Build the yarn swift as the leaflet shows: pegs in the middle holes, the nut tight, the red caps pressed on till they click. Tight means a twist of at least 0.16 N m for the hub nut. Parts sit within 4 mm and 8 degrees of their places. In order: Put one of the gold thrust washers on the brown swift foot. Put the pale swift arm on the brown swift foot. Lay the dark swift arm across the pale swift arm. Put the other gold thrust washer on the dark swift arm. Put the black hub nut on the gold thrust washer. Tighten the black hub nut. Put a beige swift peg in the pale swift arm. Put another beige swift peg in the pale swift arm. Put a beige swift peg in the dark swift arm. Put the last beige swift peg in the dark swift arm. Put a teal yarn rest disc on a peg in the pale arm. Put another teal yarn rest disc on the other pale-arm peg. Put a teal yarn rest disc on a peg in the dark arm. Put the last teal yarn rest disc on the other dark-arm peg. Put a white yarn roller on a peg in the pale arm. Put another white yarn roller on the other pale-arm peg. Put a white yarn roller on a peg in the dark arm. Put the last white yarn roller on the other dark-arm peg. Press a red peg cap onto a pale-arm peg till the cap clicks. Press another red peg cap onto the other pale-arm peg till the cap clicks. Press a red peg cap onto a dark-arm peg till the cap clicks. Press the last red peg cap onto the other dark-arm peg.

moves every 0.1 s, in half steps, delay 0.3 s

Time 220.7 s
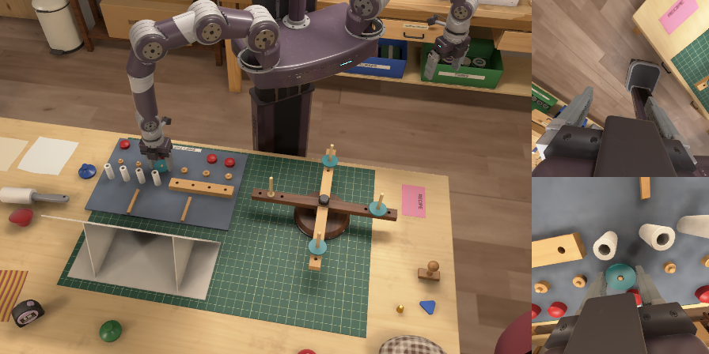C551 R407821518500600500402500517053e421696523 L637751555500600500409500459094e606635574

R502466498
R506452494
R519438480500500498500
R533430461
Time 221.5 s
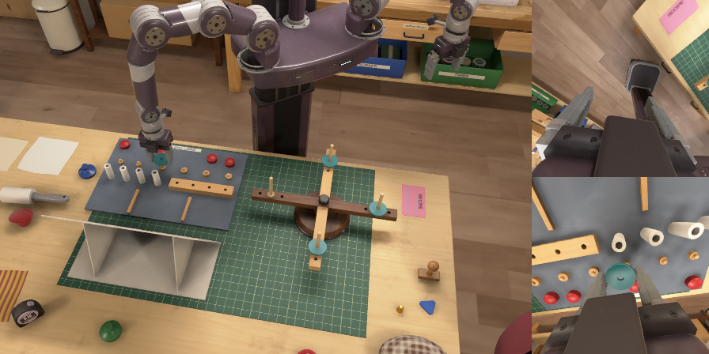C551 R410807513500600500402500518053e426682520 L637751555500600500409500459094e606635574

R586454418
R590454424
R596454434
R602452443
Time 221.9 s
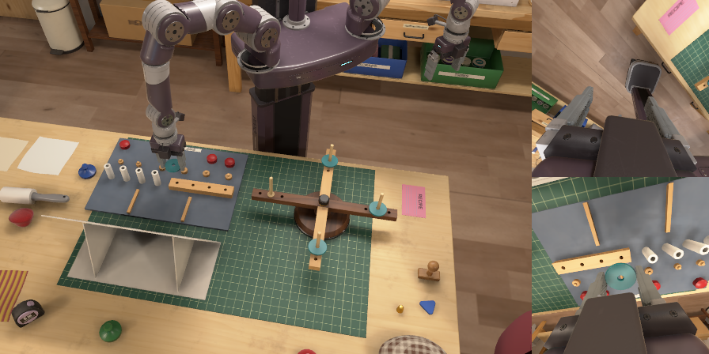C551 R425796496499600500402499518053e439671507 L637751554500600500409500459094e606635574

R607452449500502498500
R609452457
R613452467
R617454475
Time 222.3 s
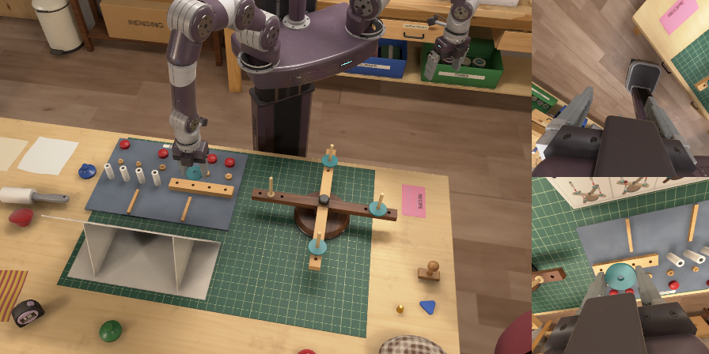C551 R446786481499600500402499517053e457662498 L637751554500600500409500459094e606635574

R616456485500500498500
R614458491
R604464497500500498500
R592474498
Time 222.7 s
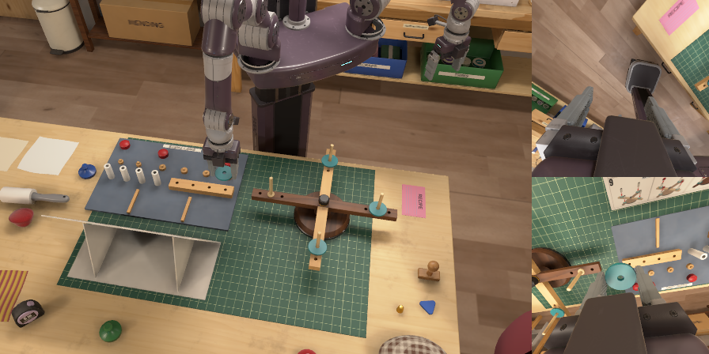C551 R470776473499600500402499518053e477653496 L637751554500600500409500459094e606635574

R574488500
R556504501
R534518501
R516526500
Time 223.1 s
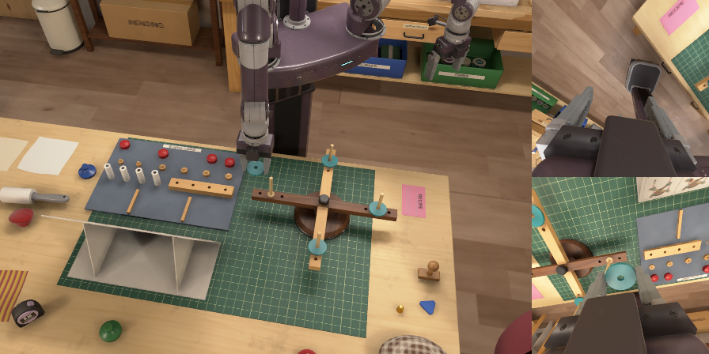C551 R492768471499600500402499518053e493647499 L638751554500600500409500459094e606635574

R504524502
R500516502
hold
hold
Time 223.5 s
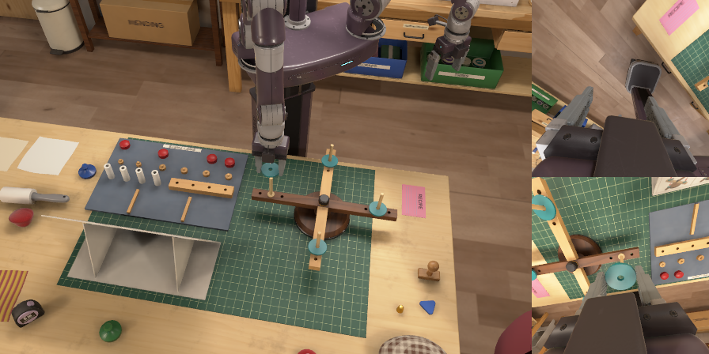C551 R501771471500600500402500518053e498650497 L638751554500600500409500459094e606635574

hold
hold
hold
R498500504
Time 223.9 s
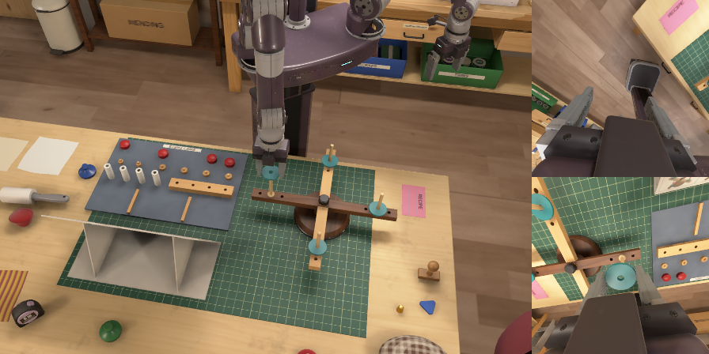C551 R501774471500600500402500518053e498651496 L637751554500600500409500459094e606635574

R496500504
hold
hold
hold
R500504504
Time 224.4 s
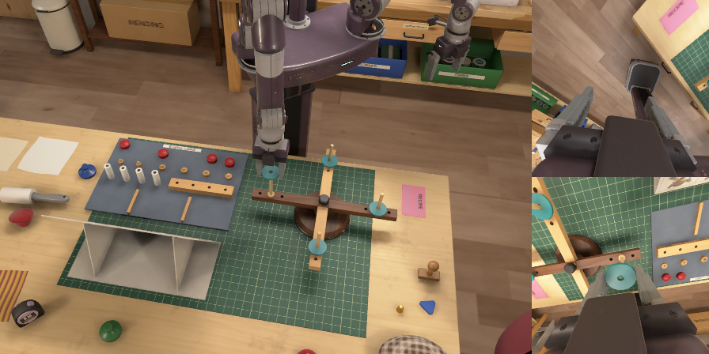C551 R501774471500600500402500518053e498651496 L637751554500600500409500459094e606635574

R500510510
R502520516
R501528522
R501532522
R502530518
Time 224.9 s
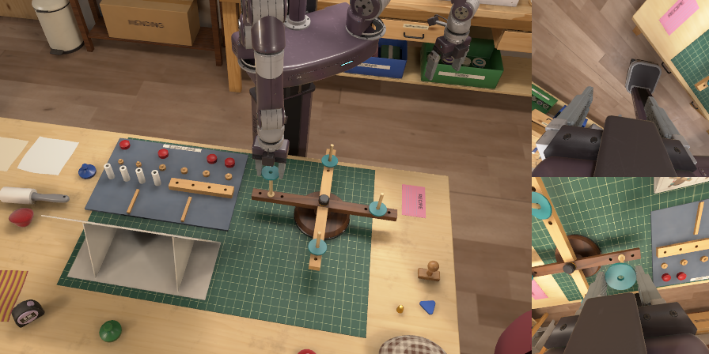C551 R501775472500600500402500518053e498652495 L637751554500600500409500459094e606635574

R500522512
R498514506
R496512500
R496514496
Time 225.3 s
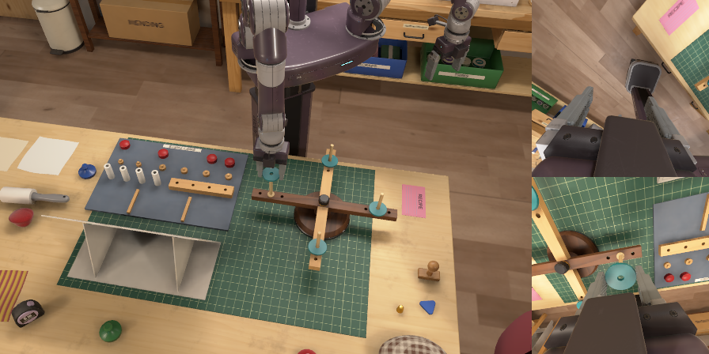C551 R501782476500600500402500518053e500657492 L637751554500600500409500459094e606635574

R498518498
R500520504
R500512504
hold
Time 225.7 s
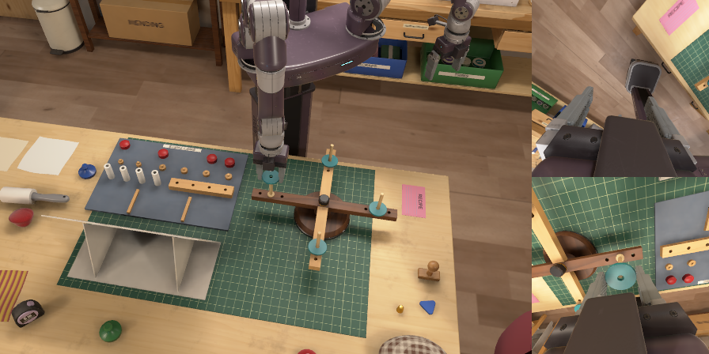C551 R501785476500600500402500519053e500660490 L637751554500600500409500459094e606635574

hold
R498506504
R498514502e502514484 Le498500500
R500528502e505528476
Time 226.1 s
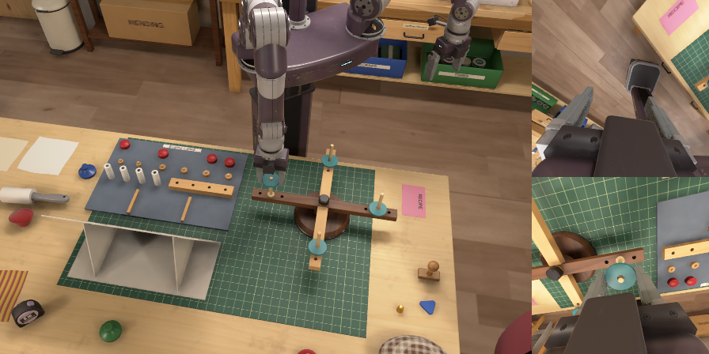C551 R501788476500600500402500518053e500662488 L637751554500600500409500459094e606635574

R500540500e505536470 Le500500500
R500546502e503546472
R498544502e503544478
R498536502
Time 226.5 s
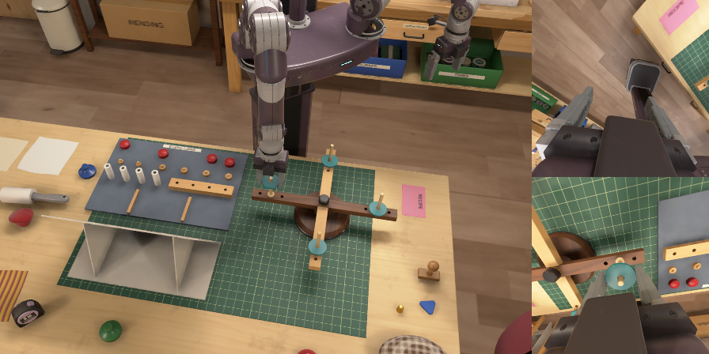C551 R501792476500600500402500518053e500666485 L637751555500600500409500459094e606635574

R498526502
R500518504
R500512504500500500516
hold
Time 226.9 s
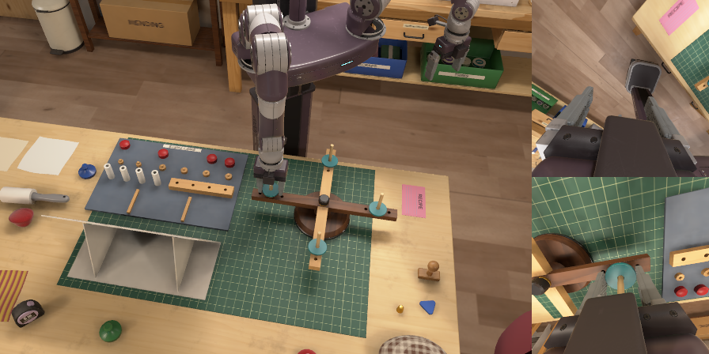C551 R501802476500600500402500518053e501675480 L637751554500600500409500459094e605635574

hold
hold
hold
R500490500
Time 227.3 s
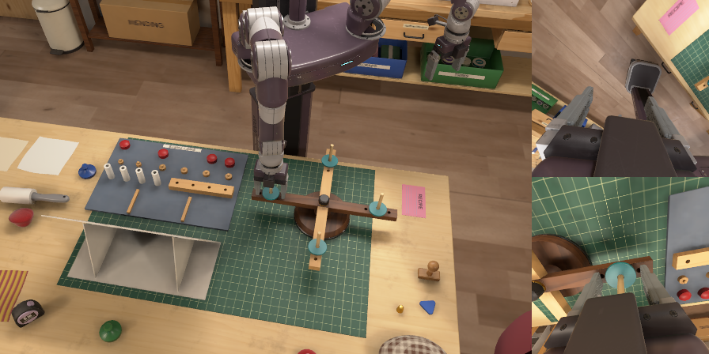C551 R501805476500600500402500518069e501678479 L637751554500600500409500459094e605635574

R500480500
R498462502
R498446504
R498430502
R496420502500500500497
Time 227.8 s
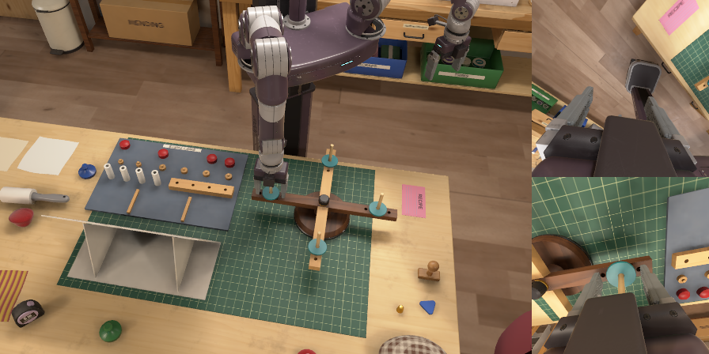C551 R501802476500600500402500518069e501673481 L637751554500600500409500459094e605635574

R480424503
R460438505500500500493
R434462506502500500493
R410486508502500500493
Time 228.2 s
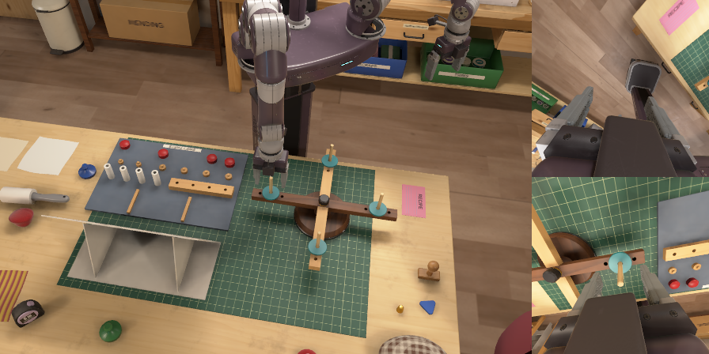C551 R501788476500600500402500518069e500662487 L637751554500600500409500459094e605635574

R388502509500500500493
R376514513500500500493
R373518519500500500492
R373518527500500502493
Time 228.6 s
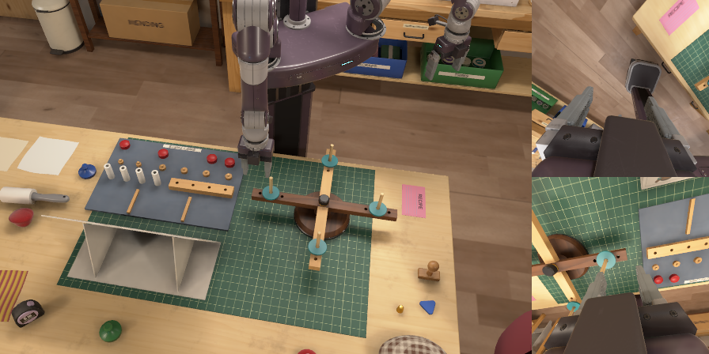C551 R488780477500600500402500518055e489654492 L638751555500600500409500459094e605635574

R373518531500500502496
R377520535500500502496
R377518539
R379518545
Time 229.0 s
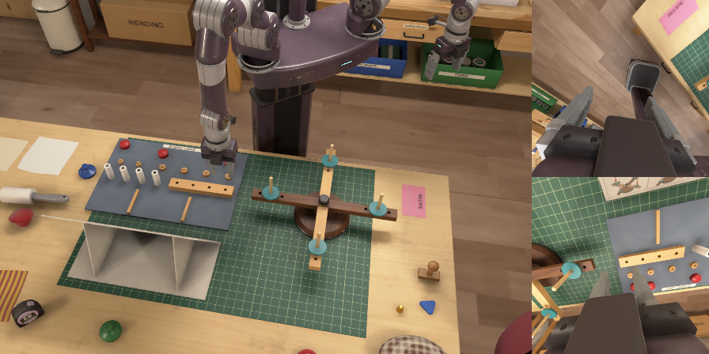C551 R461783480501600500402501518041e467658495 L637751554500600500409500459094e605635574

R381520551
R385520553
R395522551500498502500
R407526548
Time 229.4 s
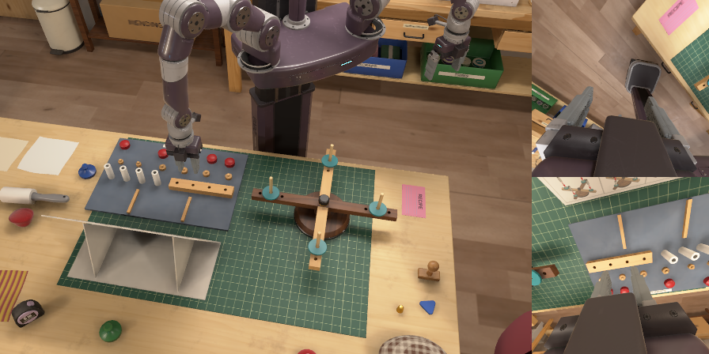C551 R435787488501600500402501518037e448663503 L637751554500600500409500459094e605635574

R429532538
R451538527
R474540515
R490536508
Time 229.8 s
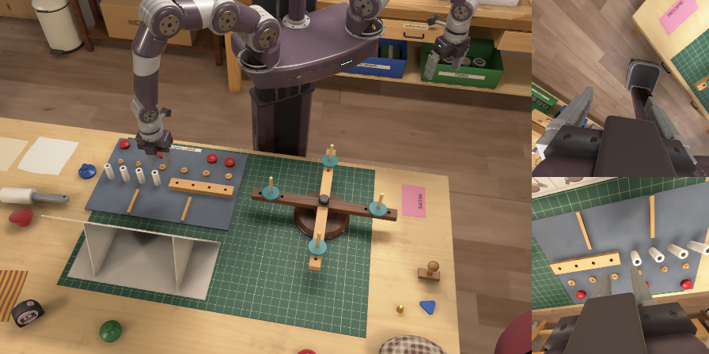C551 R412792498501600499401501517037e434671513 L637751555500600500409500459094e605635574

R500526504
R502514502
hold
hold
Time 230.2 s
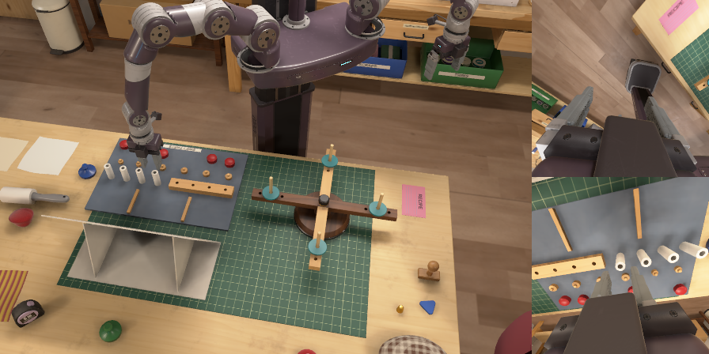C551 R405801502501600500401501517037e428679515 L637751555500600500409500459094e605635574

hold
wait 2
R504498500
hold
hold
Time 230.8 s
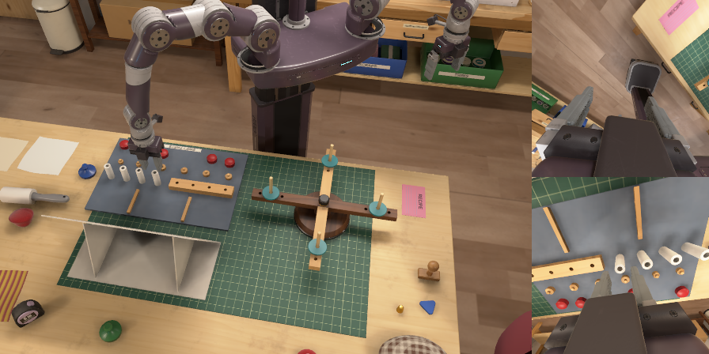C551 R405803502500600500401500517037e428681514 L637751555500600500409500459094e605635574

hold
R502508500
R502520500
R502538502
R500550500
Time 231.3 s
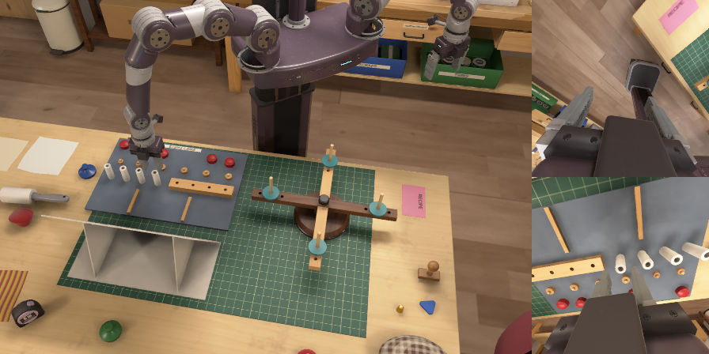C551 R405803502500600500401500517037e428681514 L637751554500600500409500459094e605635574

R502550500
R502540502
R502526502
R502516502500500500463
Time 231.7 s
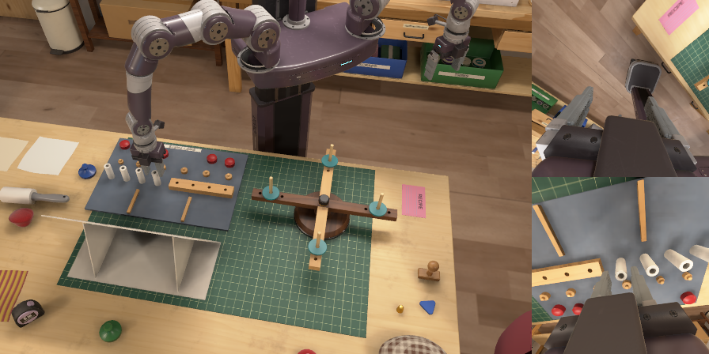C551 R405811502500600500401500517037e426688513 L637751555500600500409500459094e605635574

R502506502
hold
hold
hold
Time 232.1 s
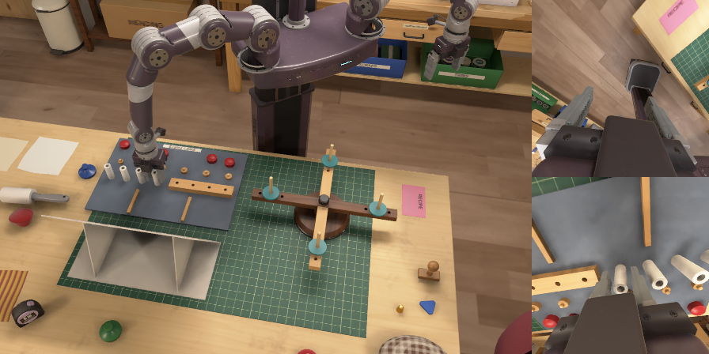C551 R405817502500600500401500517026e425694513 L637751554500600500409500459094e605635574

R502492500
R502480500
R504464500
R508452498500504500500
R526448487500510500500
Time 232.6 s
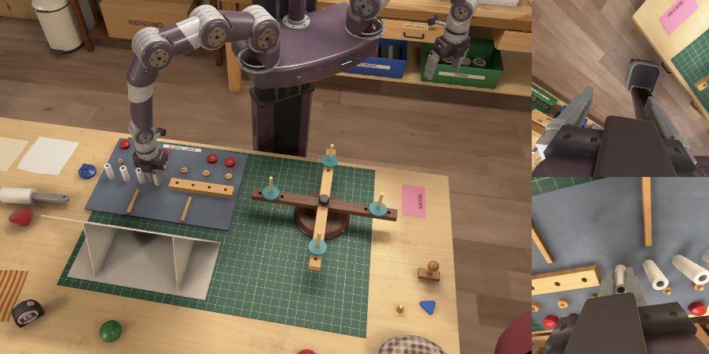C551 R405817502500600500401500517021e425694513 L637751554500600500409500459094e605635574

R549448473500516500500
R571450460500524500500
R589454450500532500500
R604458443500536498500
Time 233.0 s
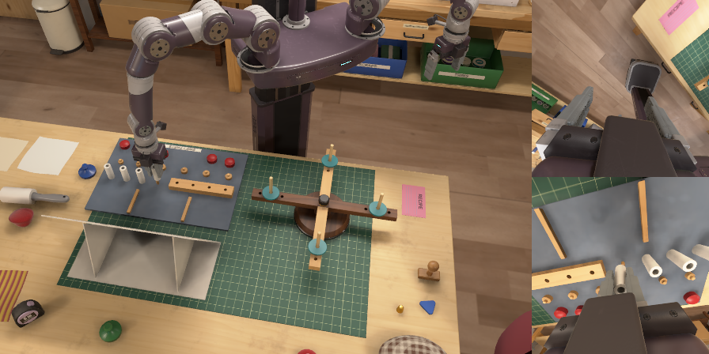C551 R408808500500600500402500521021e428685512 L637751555500600500409500459094e605635574

R610460439500538498500
R612460439500540498500
R612460439500540498500
R614460437500540498500
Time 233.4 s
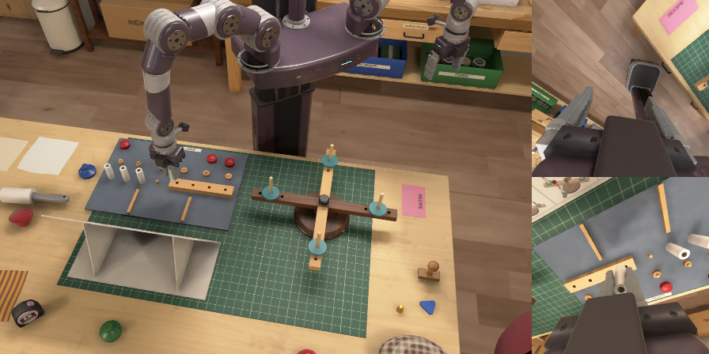C551 R425798490499600500409499542021e440674503 L637751554500600500409500459094e605635574

R612462437500538498500
R612462437500540498500
R610462439498540498500
R610462437498540498500
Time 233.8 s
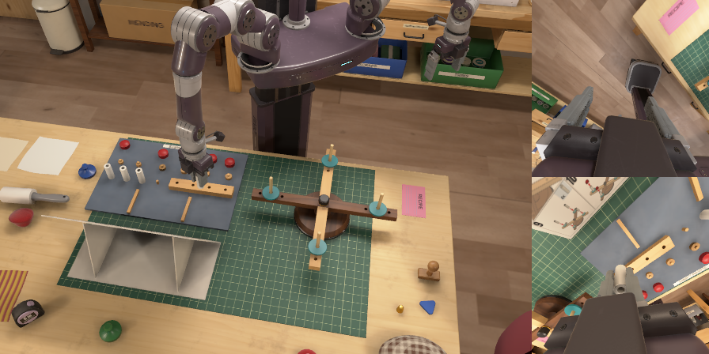C551 R453789474499600500428499569021e465664491 L637751554500600500409500459094e605635574

R612460437500540498500
R610460437500538498500
R612460435498538498500
R612462437498540498500
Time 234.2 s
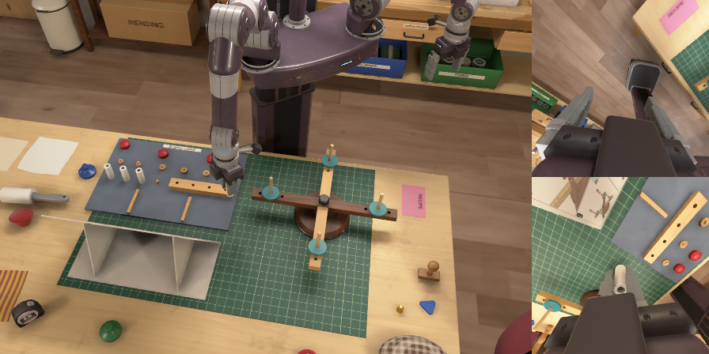C551 R473782462499600500448499585021e480661488 L637751554500600500409500459094e605635574

R610462437498540498500
R610462435498540498500
R608464437500538500500
R602470443500536500500
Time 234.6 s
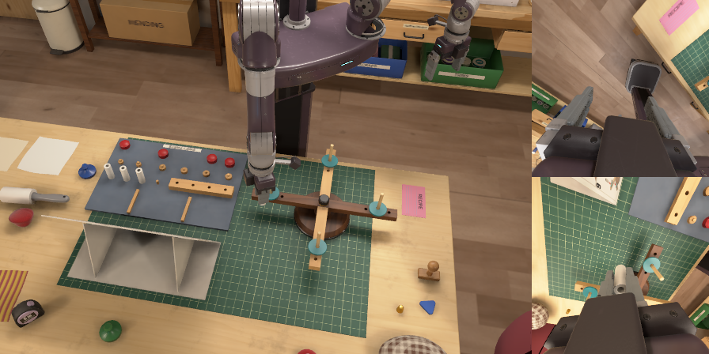C551 R497774449499600500475500597021e496659488 L637751554500600500409500459094e605635574

R589478448498532498500
R571490458498526498500
R555502469498520498500
R533518481498512498500
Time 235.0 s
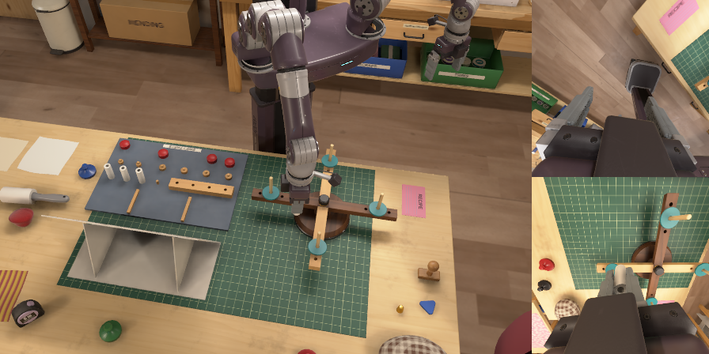C551 R523766434499600501506499600021e511665485 L638751554500600500409500459094e605635574

R514526490
R504524498498502500500
R500516500
hold
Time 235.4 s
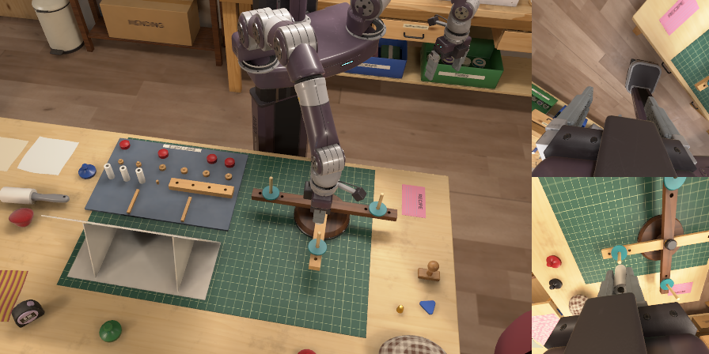C551 R533767428500600501518500598021e515671483 L638751554500600500409500459094e605635574

R498500502
hold
hold
hold
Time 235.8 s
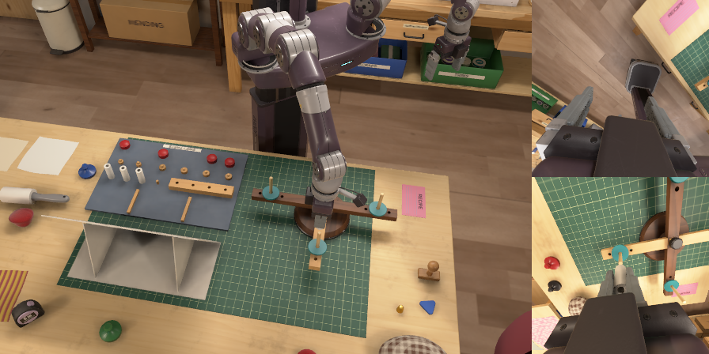C551 R533771428500600500519500598021e516673482 L637751554500600500409500459094e605635574

hold
hold
R496498504
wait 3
R500504500
R502512498
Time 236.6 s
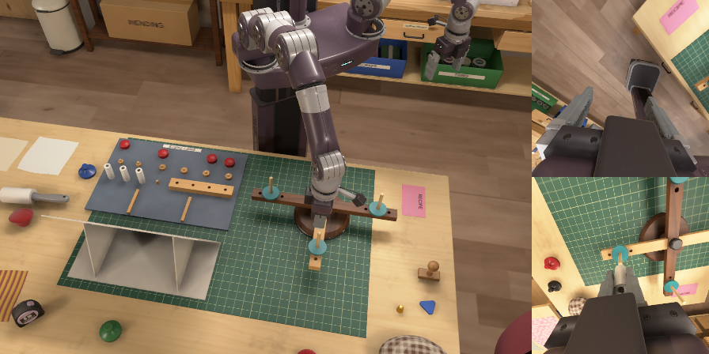C551 R533771428500600500519500598021e516673482 L637751554500600500409500459094e605635574

R504520498
R506524500
R504520500
R500516502
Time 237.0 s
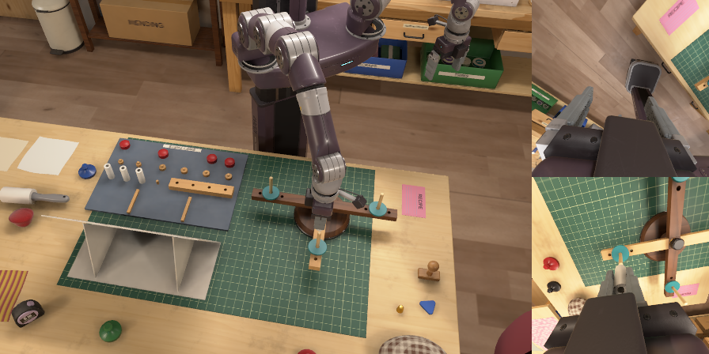C551 R534774428500600500519500598021e516676481 L637751554500600500409500459094e605635574

R496512504
R492514506
R494518504
R500520502
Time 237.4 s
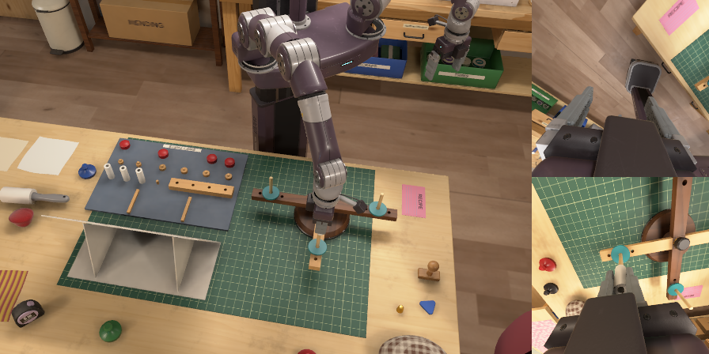C551 R534777427500600500519500598021e517678480 L637751554500600500409500459094e605635574

R502512500
R500502500
R498498502
hold
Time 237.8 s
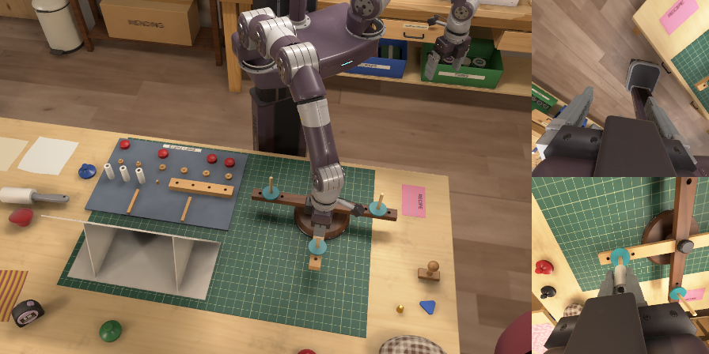C551 R534782428500600500519500598021e517681479 L637751554500600500409500459094e605635574

R498500502
R498508502
R500518502
R500536502
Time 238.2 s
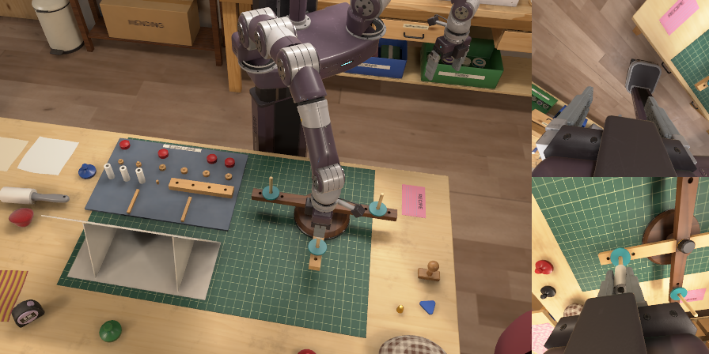C551 R534782427500600500519500598021e517681479 L637751554500600500409500459094e605635574

R498550502
R498548502
R498538502
R500526502
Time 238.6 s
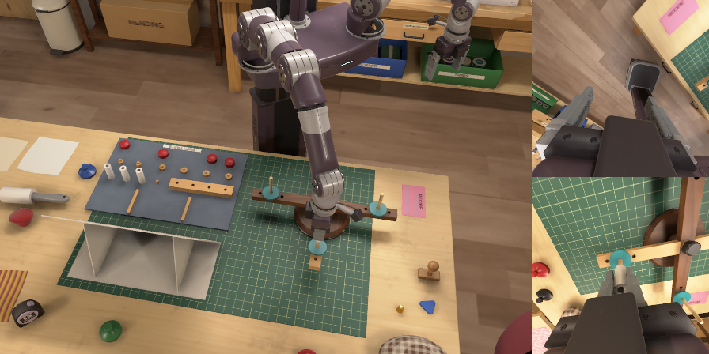C551 R534788428499600500519500598021e517685478 L637751554500600500409500459094e605635574

R498518502500500498517
R498508502
R498500502500500500500
hold
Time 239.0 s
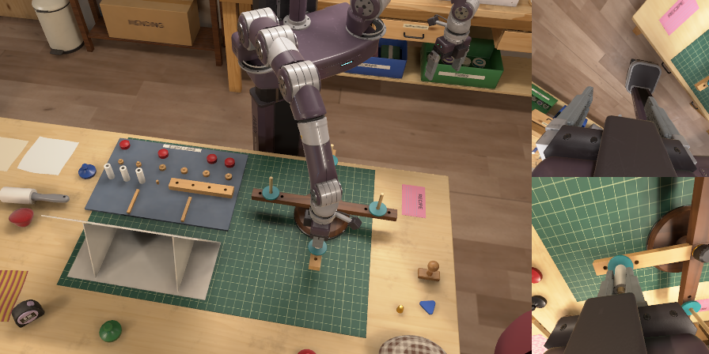C551 R534796427500600500519500598021e518692477 L637751554500600500409500459094e605635574

R500496502
R500490502
R498480502
R498460502
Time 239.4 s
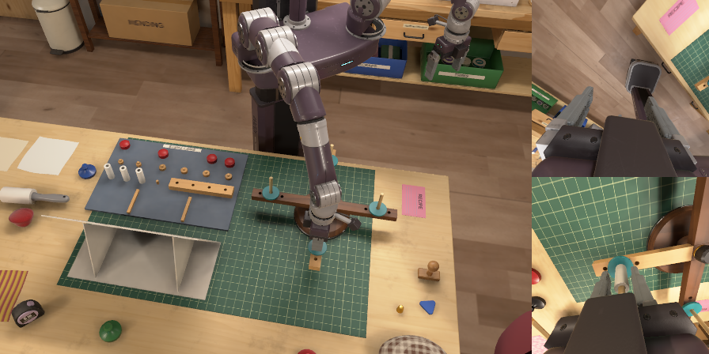C551 R534796427500600500519500598038e518693476 L637751554500600500409500459094e605635574

R496442504
R486432510500496500500
R467432519500490500500
R439446532500482500500
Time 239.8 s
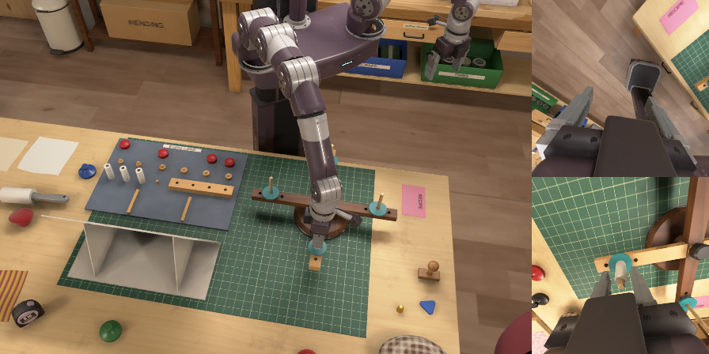C551 R534790427500600500519500598038e517689477 L637751554500600500409500459094e605635574

R415464546502474500500
R396486557502466500500
R386502563502464500500
R384510565502464500500e434466506 Le498500498
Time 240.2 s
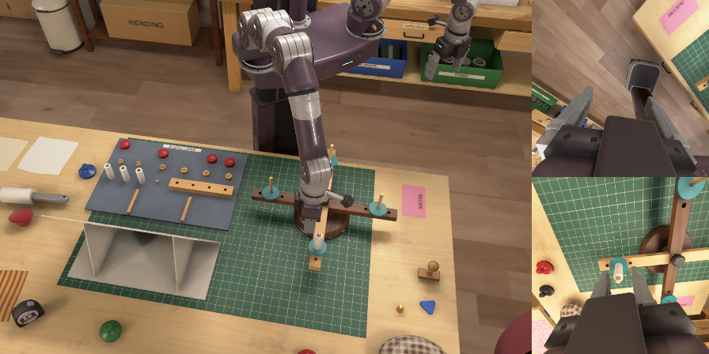C551 R525778432500600499509501600038e513675481 L638751555500600500409500459094e605635574

R382512565502462500500
R382514565502462502500
R382516567500462502500
R382514567500462500500
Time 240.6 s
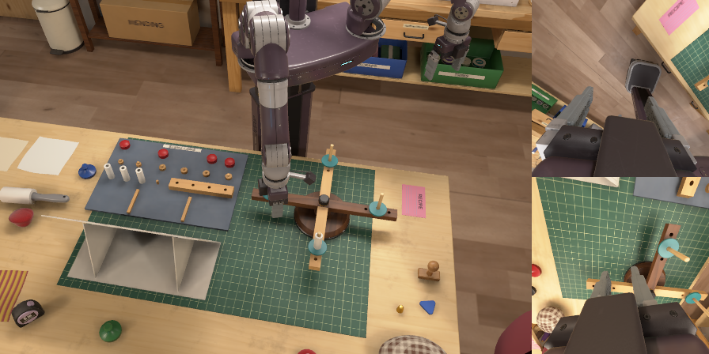C551 R501779445501600500482501598038e500664484 L637751554500600500409500459094e605635574

R382512565502464500500
R384514565502464502500
R384514565500462502497
R384514567500462502500
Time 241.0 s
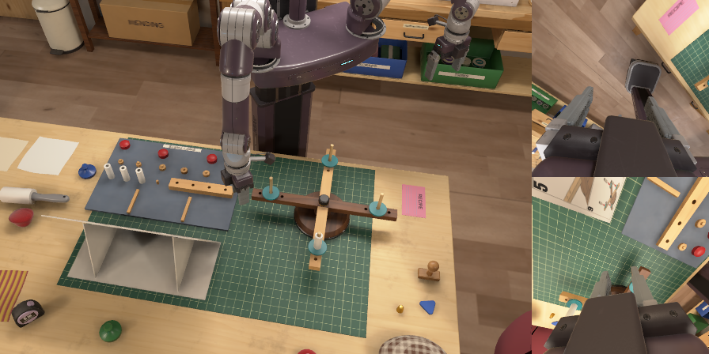C551 R476782459501600499456501590038e483661486 L637751554500600500409500459094e605635574

R382514565500462502500
R382514565500462502500
R384514565500464502500
R384516567502464502500
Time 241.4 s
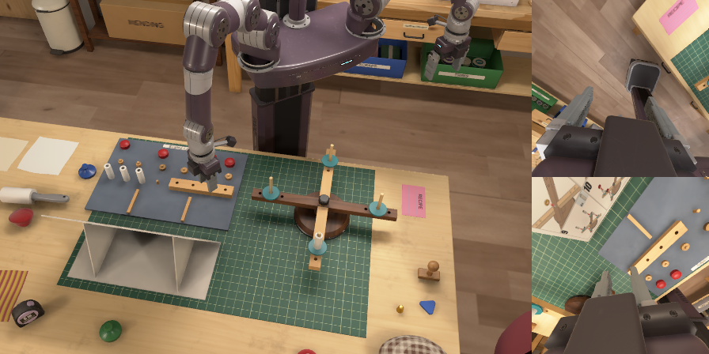C551 R451785472501600499433501574035e464662492 L637751554500600500409500459094e605635574

R384516565502462502500
R384516565500462502500
R384514565500464502500
R392518559500466502500
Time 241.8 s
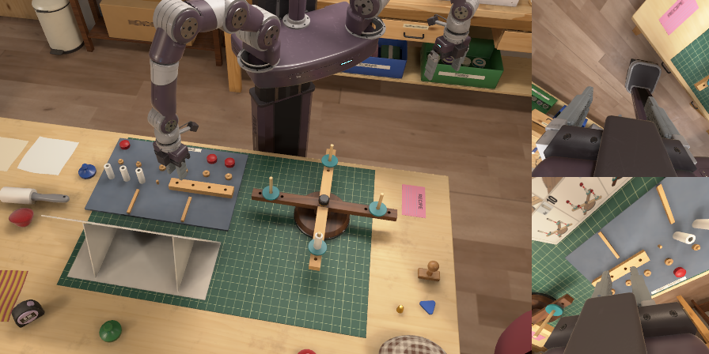C551 R426789485501600500415501553035e446666502 L637751554500600500409500459094e605635574

R405522554500470502500
R425526544500476504500
R443532533502482504500
R465534519502488502500
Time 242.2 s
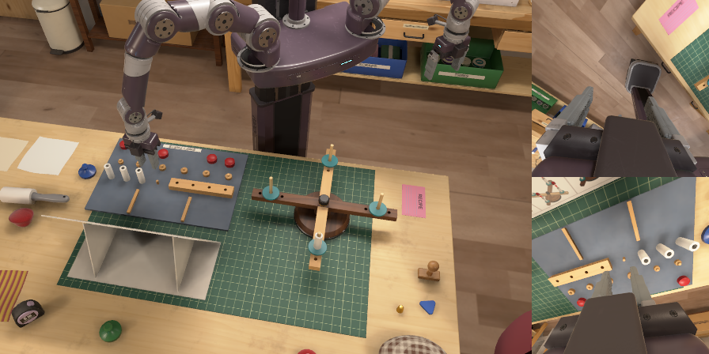C551 R402793498502600499404502529035e432673513 L637751555500600500409500459094e605635574

R486532510
R496526506
R500516502
R502506502
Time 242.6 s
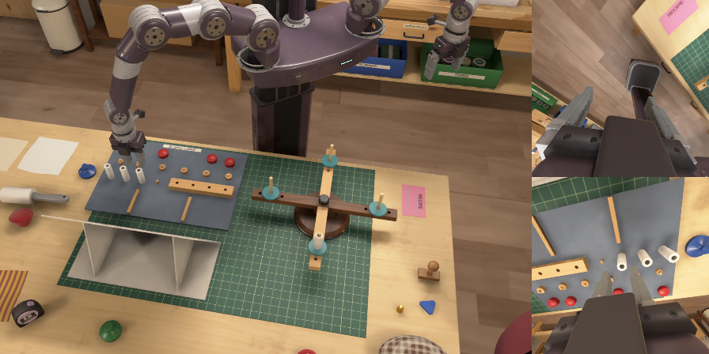C551 R392800504501600500402501518035e425682519 L637751555500600500409500459094e605635574

hold
hold
hold
hold
